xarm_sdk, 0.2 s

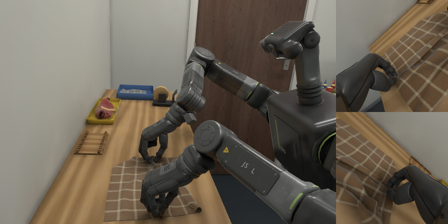R 552 -45 814, 3 2 -100, 100 6 3, 1, tips 16 40 123, 24 56 125, 6 56 124, -10 42 58, -21 41 53. L 541 197 817, 2 -4 -100, -99 12 -2, 0, tips 15 -41 123, 22 -53 125, 8 -51 124, -11 -43 56, -22 -42 51. Base. Camera 578 722 1231, -8 -95 -32, -100 7 6
right.set_servo_cartesian([551.8, -44.8, 814.0, 178.3, -1.0, 93.7])
right.set_gripper_position(12)
right.move_thumb(16.4, 39.7, 122.6)
right.move_index(23.5, 56.4, 124.6)
right.move_middle(6.3, 55.7, 124.1)
right.move_ring(-9.8, 41.8, 58.2)
right.move_little(-21.3, 40.9, 53.0)
left.set_servo_cartesian([541.1, 196.8, 816.8, -178.6, -2.4, -97.0])
left.set_gripper_position(0)
left.move_thumb(14.6, -41.2, 122.9)
left.move_index(22.4, -52.8, 125.5)
left.move_middle(7.9, -51.1, 123.8)
left.move_ring(-10.5, -42.5, 56.1)
left.move_little(-22.2, -42.0, 51.2)
base.move(0.0, 0.0, 0.0)

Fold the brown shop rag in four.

right.set_servo_cartesian([551.1, -44.6, 810.9, 178.5, -0.9, 93.9])
right.set_gripper_position(0)
right.move_thumb(17.4, 56.7, 116.6)
right.move_index(21.5, 48.4, 121.6)
right.move_middle(5.3, 47.7, 121.1)
right.move_ring(-10.0, 41.7, 59.3)
right.move_little(-21.3, 40.9, 54.0)
left.set_servo_cartesian([541.2, 197.1, 816.7, -178.6, -2.4, -96.9])
left.move_thumb(18.7, -65.0, 111.7)
left.move_index(20.2, -38.8, 119.0)
left.move_middle(5.4, -41.3, 118.6)
left.move_ring(-10.7, -42.8, 55.9)
left.move_little(-21.6, -42.3, 51.4)
base.move(0.0, -0.1, 0.0)
